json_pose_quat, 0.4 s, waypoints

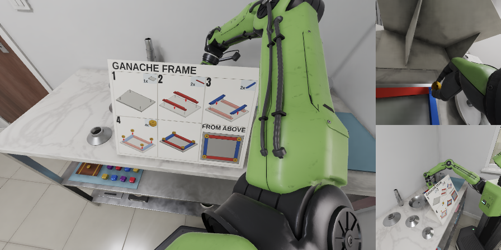R 476 -404 60, -1 0 -100, -14 99 1, 12, tips 16 29 124, 16 66 125, 6 45 62, -10 43 56. Base. Head -38 48. Camera 112 -49 448, 53 -41 -74, -62 -79 0
{"arm": {"position": [0.476, -0.404, 0.060], "rotation": [0.004, 0.072, -0.997, -0.002], "gripper": 0.012, "thumb": [0.016, 0.029, 0.124], "index": [0.016, 0.066, 0.125], "middle": [0.006, 0.045, 0.062], "ring": [-0.010, 0.043, 0.056]}, "base": [0.000, 0.000, 0.000], "head": [-0.663, 0.839]}

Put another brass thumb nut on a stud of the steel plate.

{"arm": {"position": [0.478, -0.404, 0.052], "rotation": [0.001, 0.049, -0.999, 0.000], "gripper": 0.000, "thumb": [0.018, 0.041, 0.121], "index": [0.017, 0.055, 0.122]}, "base": [0.000, 0.000, 0.001]}
